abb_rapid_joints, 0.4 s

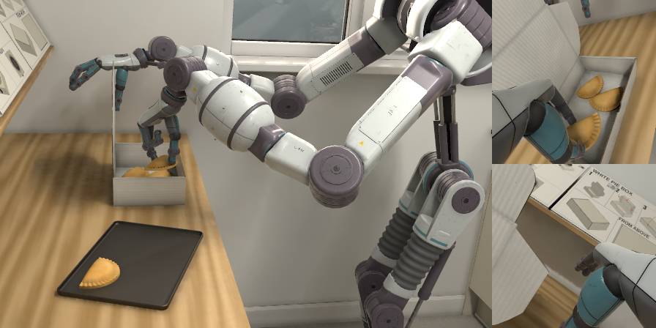R joints 56 14 -15 74 31 -49 -8, 974 -158 1051, 45 16 -88, 84 27 48, 119, tips 21 -14 152, 30 130 154, 6 130 154. L joints 52 28 -32 97 41 -88 7, 733 150 974, -15 8 -99, -88 44 17, 19, tips 21 -30 153, 23 -83 155, 9 -56 79. Torso joints 545. Base. Camera 567 1622 1507, -4 -94 -34, -100 1 6
T_ROB_R: MoveAbsJ [56.0,13.6,-15.5,73.9,30.7,-48.7,-7.5], vmax, fine, tool0;
T_ROB_R: g_MoveTo 119.0;
T_ROB_R: Set_thumb [21.3,-13.7,151.9];
T_ROB_R: Set_index [29.9,129.7,153.6];
T_ROB_R: Set_middle [5.8,130.3,154.5];
T_ROB_L: MoveAbsJ [51.9,27.7,-31.8,96.6,41.4,-88.4,7.3], vmax, fine, tool0;
T_ROB_L: g_MoveTo 18.6;
T_ROB_L: Set_thumb [21.5,-30.4,153.3];
T_ROB_L: Set_index [22.7,-83.3,154.6];
T_ROB_L: Set_middle [9.1,-55.6,78.8];
Set_torso [545.3];
Set_base [0.0,0.0,0.0];

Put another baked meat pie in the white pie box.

T_ROB_R: MoveAbsJ [55.9,13.6,-15.4,73.9,30.8,-48.7,-7.6], vmax, fine, tool0;
T_ROB_R: Set_thumb [21.2,-13.5,151.9];
T_ROB_R: Set_index [30.0,129.5,153.6];
T_ROB_R: Set_middle [5.7,130.2,154.5];
T_ROB_L: MoveAbsJ [52.0,27.4,-32.0,96.6,41.4,-88.3,7.3], vmax, fine, tool0;
T_ROB_L: g_MoveTo 3.1;
T_ROB_L: Set_thumb [22.3,-36.7,152.2];
T_ROB_L: Set_index [23.0,-78.1,153.5];
T_ROB_L: Set_middle [9.1,-55.7,78.8];
Set_base [0.0,0.1,0.0];
